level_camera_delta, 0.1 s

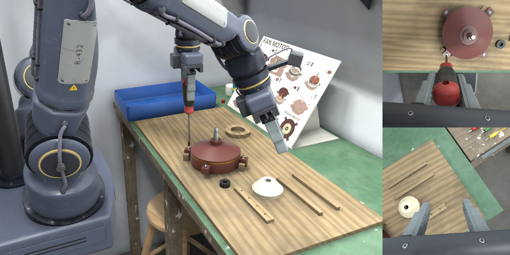R 173 344 711, 44 90 -3, -8 0 -100, 52. L -10 357 1027, 0 100 0, 32 0 -95, 33. Base. Camera 568, 0 41 91, 100 0 0

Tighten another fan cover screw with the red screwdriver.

R500500500 L500500500500440500468 B500500500
